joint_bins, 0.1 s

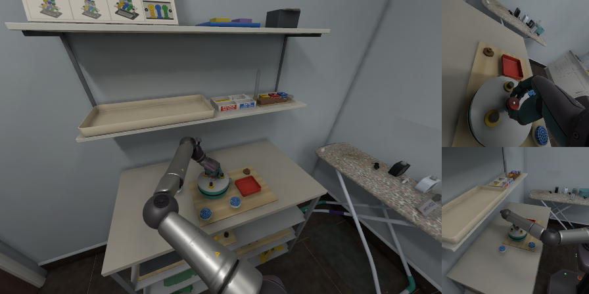R joints -33 79 -83 57 40 92 94, 634 -57 113, 1 0 -100, -46 -89 0, 21, tips 12 28 124, 24 65 125, 6 64 125, -10 42 56, -22 42 51. Torso joints 697. Base. Camera 26 124 741, 77 -29 -57, -35 -94 0

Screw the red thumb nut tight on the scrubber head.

112 122 130 155 125 91 89 74 128 126 128 127 130 128 128 130 128 128 128 128 128 128 128 128 128 128 128
